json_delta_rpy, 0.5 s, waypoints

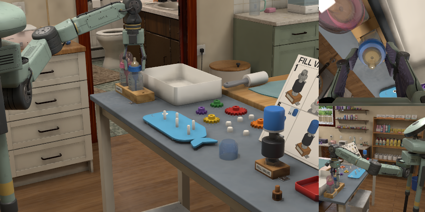R 824 93 135, 0 0 -100, 72 -69 0, 56. Base. Camera -526 -1539 642, 64 71 -31, 73 -68 -3

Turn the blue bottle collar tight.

{"arm": {"position": {"x": 0.2, "y": 0.2, "z": -0.3}, "rotation": {"roll": -0.2, "pitch": 0.0, "yaw": -51.6}, "grip": 0.42}, "base": {"forward": -0.1, "left": -0.2, "turn_left": 0.0}}
